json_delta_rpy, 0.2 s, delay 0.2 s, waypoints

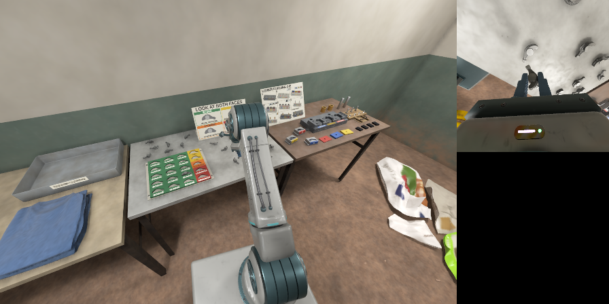R 668 -108 92, 4 -22 -97, 86 -49 15, 20. Base. Camera 4 130 756, 71 -18 -68, -24 -97 0

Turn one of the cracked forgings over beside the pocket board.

{"arm": {"position": {"x": -17.2, "y": 48.4, "z": -6.0}, "rotation": {"roll": -15.4, "pitch": 10.6, "yaw": 1.2}, "grip": 0.16}}
